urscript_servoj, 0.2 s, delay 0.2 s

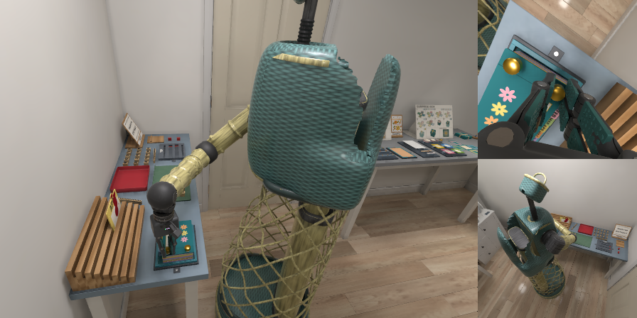R joints 43 -14 92 94 -135 -104 143, 350 405 877, 0 0 -100, 68 74 0, 18. Torso joints 826. Base. Camera -16 912 1596, 23 -84 -50, -95 -30 8
servoj([0.7584, -0.2381, 1.6128, 1.6427, -2.3586, -1.8212, 2.5000])
rq_move(214)
set_torso([0.826])
set_base([0.000, 0.000, 0.0000])

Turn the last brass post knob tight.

servoj([0.7696, -0.2348, 1.6035, 1.6443, -2.3501, -1.8104, 2.5354])
rq_move(191)
set_base([0.000, 0.000, -0.0003])
